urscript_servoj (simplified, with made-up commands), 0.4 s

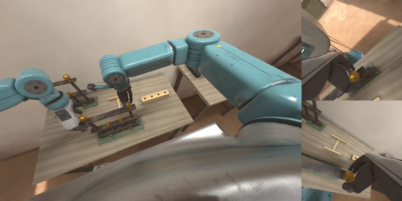R joints 86 13 -94 103 71 -94 110, 379 -6 301, -40 9 -91, 84 -34 -41, 38, tips 15 18 125, 21 71 125, 3 71 125. L joints 85 49 -93 116 95 -86 -112, 373 205 301, 41 -4 -91, 91 5 41, 39, tips 15 -18 124, 21 -71 126, 4 -72 125. Torso joints 424. Base. Head -21 57. Camera 100 -25 727, 51 -19 -84, -35 -94 0
right: servoj([1.5010, 0.2231, -1.6432, 1.7896, 1.2469, -1.6355, 1.9281])
right: rq_move(154)
right: set_thumb([0.015, 0.018, 0.125])
right: set_index([0.021, 0.071, 0.125])
right: set_middle([0.003, 0.071, 0.125])
left: servoj([1.4830, 0.8524, -1.6150, 2.0211, 1.6542, -1.5039, -1.9558])
left: rq_move(152)
left: set_thumb([0.015, -0.018, 0.124])
left: set_index([0.021, -0.071, 0.126])
left: set_middle([0.004, -0.072, 0.125])
set_torso([0.424])
set_base([0.000, 0.000, 0.0000])
set_head([-0.3587, 0.9983])

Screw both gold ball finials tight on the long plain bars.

right: servoj([1.5437, 0.2588, -1.6876, 1.8198, 1.2400, -1.3856, 1.0290])
right: rq_move(146)
right: set_index([0.021, 0.075, 0.125])
right: set_middle([0.004, 0.074, 0.125])
left: servoj([1.4707, 0.8930, -1.5999, 2.0498, 1.5814, -1.3195, -1.0550])
left: rq_move(147)
left: set_thumb([0.015, -0.019, 0.124])
left: set_index([0.021, -0.075, 0.126])
left: set_middle([0.004, -0.075, 0.125])
set_head([-0.3570, 0.9977])
